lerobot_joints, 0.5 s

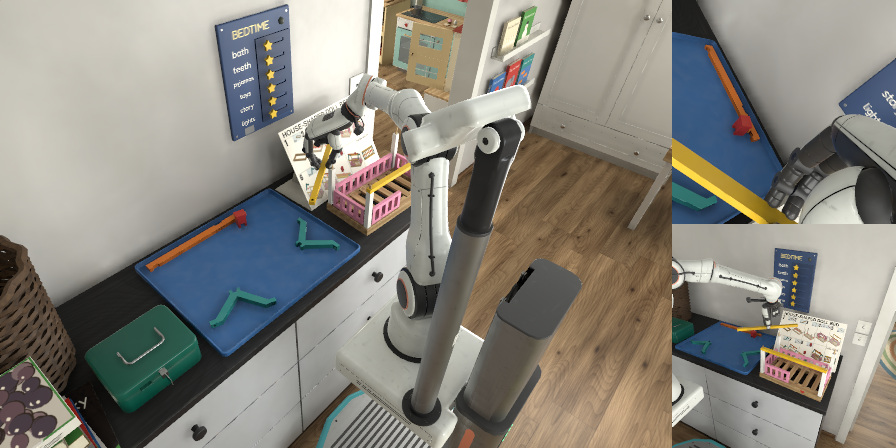R joints 35 13 95 20 68 -104, 602 -230 246, 5 -6 -100, 85 52 1, 12, tips 21 50 176, 34 83 178, 9 83 178, -15 60 79, -31 59 72. Torso joints 571. Base. Camera -237 675 1086, 49 -57 -67, -75 -66 2
{"j1.pos": 35.3, "j2.pos": 13.3, "j3.pos": 94.8, "j4.pos": 20.5, "j5.pos": 68.2, "j6.pos": -104.3, "grip.pos": 9, "thumb_x.pos": 21.4, "thumb_y.pos": 49.7, "thumb_z.pos": 176.4, "index_x.pos": 33.8, "index_y.pos": 82.7, "index_z.pos": 178.0, "middle_x.pos": 8.6, "middle_y.pos": 82.9, "middle_z.pos": 177.6, "ring_x.pos": -14.6, "ring_y.pos": 60.2, "ring_z.pos": 79.4, "little_x.pos": -31.1, "little_y.pos": 59.3, "little_z.pos": 72.2, "t1.pos": 570.6, "forward.pos": 0.0, "left.pos": 0.0, "turn_left.pos": 0.0}

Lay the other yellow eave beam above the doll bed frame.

{"j1.pos": 44.4, "j2.pos": 22.2, "j3.pos": 80.2, "j4.pos": 16.8, "j5.pos": 67.3, "j6.pos": -88.1, "grip.pos": 0, "thumb_x.pos": 24.6, "thumb_y.pos": 79.7, "thumb_z.pos": 165.0, "index_x.pos": 30.9, "index_y.pos": 67.1, "index_z.pos": 172.2, "middle_x.pos": 7.8, "middle_y.pos": 68.2, "middle_z.pos": 170.7, "ring_x.pos": -14.9, "ring_y.pos": 60.7, "ring_z.pos": 78.9, "little_x.pos": -30.4, "little_y.pos": 59.3, "little_z.pos": 72.1, "t1.pos": 570.6, "forward.pos": -0.2, "left.pos": -0.3, "turn_left.pos": 0.0}
